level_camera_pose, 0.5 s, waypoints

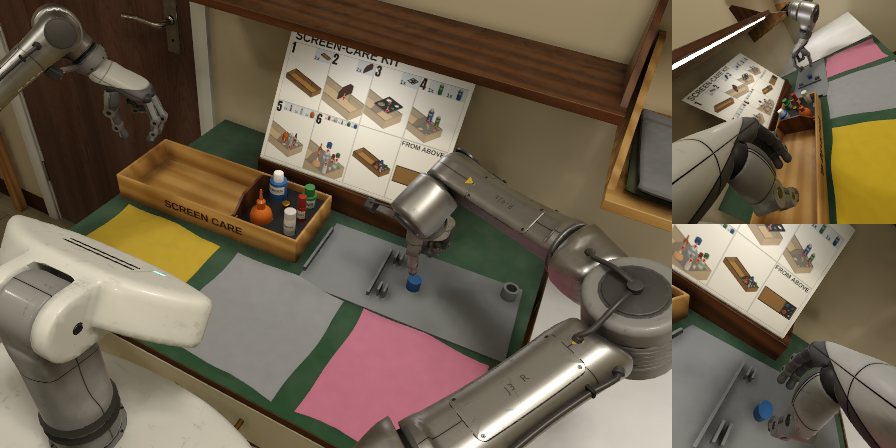R 221 712 743, 0 100 0, 54 0 84, 46, tips 14 20 134, 26 81 135, 7 82 135, -11 44 71. L -349 610 947, 0 100 -1, -99 0 -12, 35, tips 14 -25 134, 25 -76 135, 7 -76 135, -11 -43 71. Base. Camera 800, 6 65 76, 100 -9 0
R555678436500600500554500584046t500500500i500500500m500500500r500500500 L413652487500600499401500488035t500500500i500500500m500500500r500500500 B500500500

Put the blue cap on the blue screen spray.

R556690435500600501554499584046 L413653487500600499401500488035
